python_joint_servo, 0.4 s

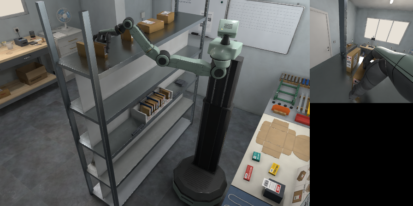R joints 63 93 48 4 -84 32, 518 -727 835, 51 -16 -85, 8 -97 23, 88, tips 20 -11 148, 27 50 77, 5 141 148, -13 45 71. Torso joints 827. Base. Camera 1554 440 1440, -67 -45 -58, -56 83 1
arm.servo_j([1.095, 1.626, 0.844, 0.075, -1.473, 0.551])
arm.gripper.move(0.088)
arm.move_thumb(0.020, -0.011, 0.148)
arm.move_index(0.027, 0.050, 0.077)
arm.move_middle(0.005, 0.141, 0.148)
arm.move_ring(-0.013, 0.045, 0.071)
torso.move(0.827)
base.move(0.000, 0.000, 0.000)

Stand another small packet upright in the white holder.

arm.servo_j([1.095, 1.626, 0.843, 0.075, -1.472, 0.550])
arm.gripper.move(0.060)
arm.move_thumb(0.012, 0.007, 0.151)
arm.move_index(0.027, 0.050, 0.078)
arm.move_middle(0.005, 0.130, 0.150)
